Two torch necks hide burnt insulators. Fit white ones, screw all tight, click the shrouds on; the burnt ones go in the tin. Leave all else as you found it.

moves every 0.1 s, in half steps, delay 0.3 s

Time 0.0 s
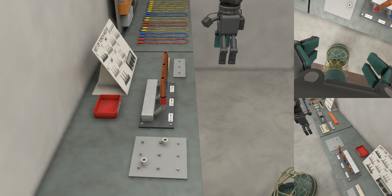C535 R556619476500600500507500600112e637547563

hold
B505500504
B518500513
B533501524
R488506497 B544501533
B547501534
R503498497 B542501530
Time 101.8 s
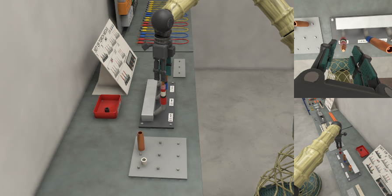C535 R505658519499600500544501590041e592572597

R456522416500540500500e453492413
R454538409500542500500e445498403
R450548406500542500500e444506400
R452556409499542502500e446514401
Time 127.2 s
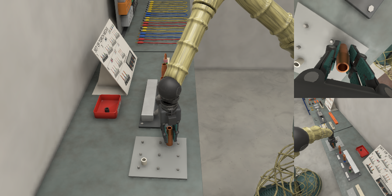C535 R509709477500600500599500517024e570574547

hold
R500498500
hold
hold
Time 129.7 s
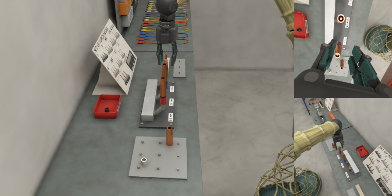C535 R510648536500600499595500469042e612554590

R503510623502524499500e529514545
R502522616502524499500e524518543
R504538596502518499500e513520537
R501554573502514501500
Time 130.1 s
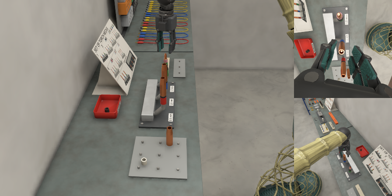C535 R511648560500600499589500454041e618556599

R501572542
R500584516502504501500e477520510
R499582502e473522509
R500572500e474518505
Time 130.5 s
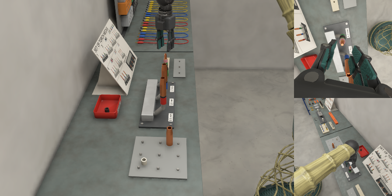C535 R511659579500600499582500443042e621561609

R502554501e481512503
R502534499
R501516498
R501504498
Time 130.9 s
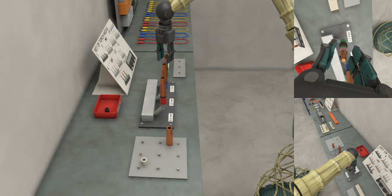C535 R511675580500600500582500443042e615565610

hold
hold
R501498498500500500460
R501498498500500500460
R501500498500500500460
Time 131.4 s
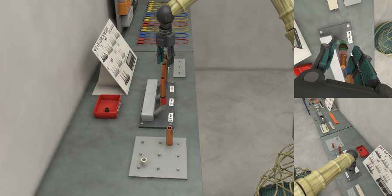C535 R511677580500600500582500443042e615565610

R501500498
hold
hold
hold
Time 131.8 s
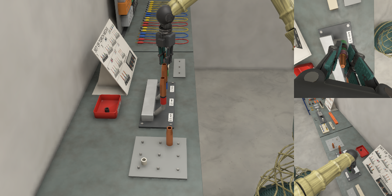C535 R511677580500600500582500443017e615565610

hold
R500500500500478500500
R500498500500452500500e504526532
R500498500500422500500
R501498498500400500500e504550557
R501498498500392500500e503556559
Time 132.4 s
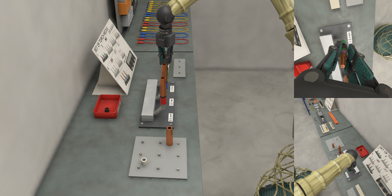C535 R511677580500600500590500457017e615568613

R501500498500390500500e503556552
R501500498500390500500
R501500498500390500500e499552541
R501500498500390500500
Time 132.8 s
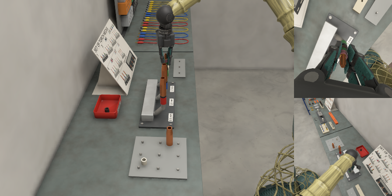C535 R511677580500600500594500533017e615579624

R500500500500390500500e497548534
R500500500500390500500
R500500500500390500500e497542526
R500500500502390501500
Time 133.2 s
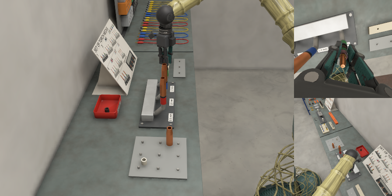C535 R511677580500600500540500592017e615589632

R500500500502394501500e497536520
R500500500502396501500
R500500500502396501500e498530516
R500500500502394501500
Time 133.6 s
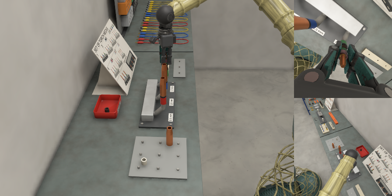C535 R511677579500600500461500592017e615597637

R500500500502394501500
R500500500501394502500e498526514
R500500500501396502500
R502500501501396502500e499526512
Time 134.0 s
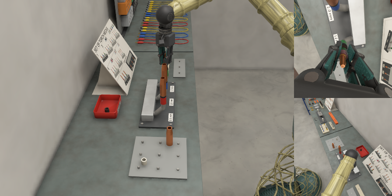C535 R511677579501600500407501538017e614602639

R500500500501396502500
R500498500501394502500
R500498500501394502500e500520508
R500498500501396502500
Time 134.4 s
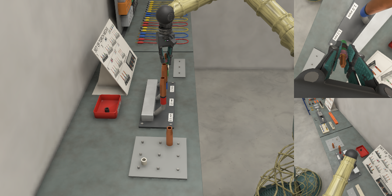C535 R511677579501600500408501462017e613607642

R500498500501396502500
R500498500501394502500e500518508
R500498500502396501500
R500498500500408500500
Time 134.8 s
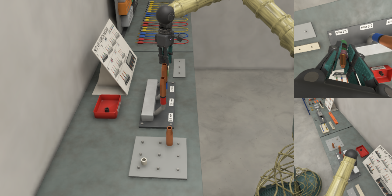C535 R511677579501600500462500408017e613611643

R500498500500446500500
hold
hold
R501500498500500500500
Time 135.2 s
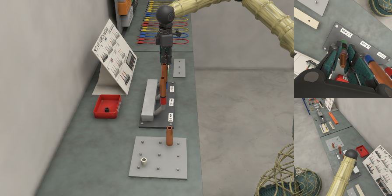C535 R511677579501600500523500403017e612613644

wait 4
R501498498500524500512
R501498498499548502500
R500498500499574502500
R501498502500596500500e503488497
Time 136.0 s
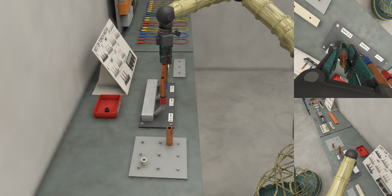C535 R511677579501600500524500403017e612613644

R500500500500606500500
R501502498500606500500
R501498498500606500500e502482492
R501496498500606500500
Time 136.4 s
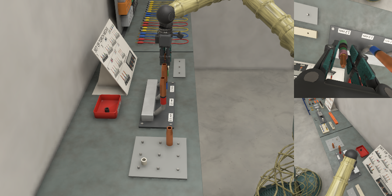C535 R511677580500600500463500407029e613610643

R501500498498606499500e502482492
R501500498498608499500
R501498498500606500500e501478490
R501498498500606500500
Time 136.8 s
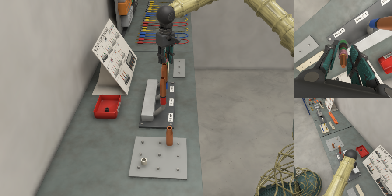C535 R511677580500600500412500452029e613607642

R501500498500606500500e503476488
R500498500500606500500
R500498500500606500500e502472486
R501498498500606500500
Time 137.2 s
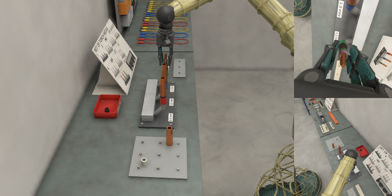C535 R511677579500600500405500530029e614602639

R501498498500608500500e503468482
R501498498498606499500
R501500498498608499500e504466478
R500498500500608500500
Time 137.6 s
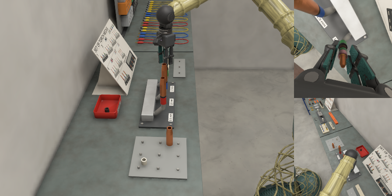C535 R511677580500600500463500593029e615594635

R501498498500610500500e501458471
R501496498500612500500
R501498498500612500500e500454463
R501498498500612500500
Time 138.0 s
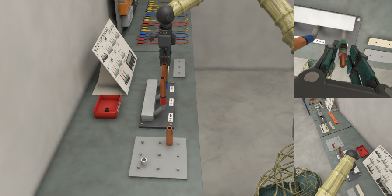C535 R511677580500600500542500591029e615585630

R501500498500610500500e500452454
R501498498500612500500
R501498498500612500500e496448445
R500498500500612500500
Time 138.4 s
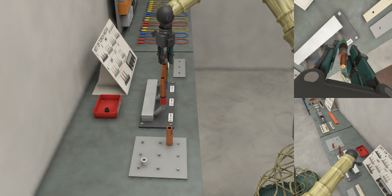C535 R511677580500600500596500529029e615575620

R500498500500598500500e494454443
R500498500500556500500
hold
R502500501
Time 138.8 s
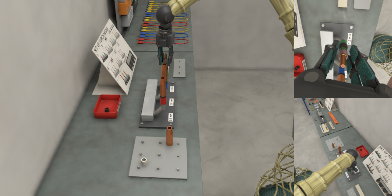C535 R511677580500600500586500449029e614564607

hold
hold
hold
hold
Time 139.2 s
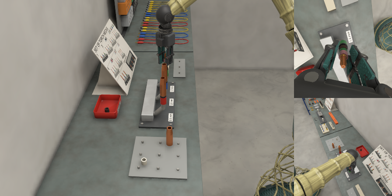C535 R511677580500600500577500437029e614563606

R501500498
hold
hold
hold
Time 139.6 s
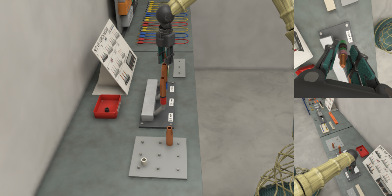C535 R511677580500600500578500437029e614563606

R500498500500478500471
R500498500500452500500e506522533
R500500500500424500500e507540552
R502500499500402500500
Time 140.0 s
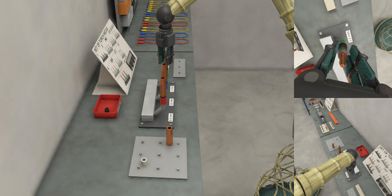C535 R511677579500600500579500438029e614563607

R501500498500390500500e506556562
R501500498500386500500
R501500498500386500500e502556554
R501500498500388500500
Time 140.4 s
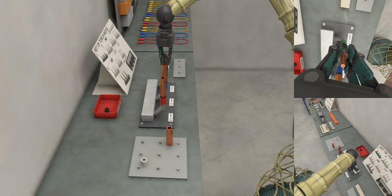C535 R511677579500600500600500495016e615573618

R501500498500390500500e500554546
R501500498500390500500
R501500498500390500500e499548535
R501500498500392500500
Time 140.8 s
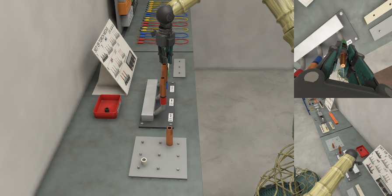C535 R511677579500600501571499571016e615584628

R501500498500392500500e497542526
R501500498500392500500
R501500498500394500500e497536520
R501500498500394500500
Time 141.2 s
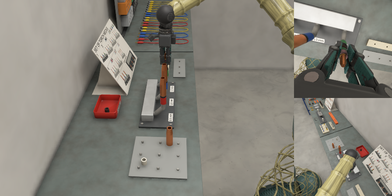C535 R511677579500600500497500600016e615593635

R501500498500394500500e498530516
R501500498502394501500
R502500499502392501500e496528514
R502500499502392501500
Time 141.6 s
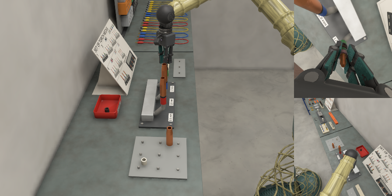C535 R511677579500600500426500568016e614600639

R502500499500394500500e497526512
R501500498502394501500
R501500496502392501500e497522510
R503500497502392501500
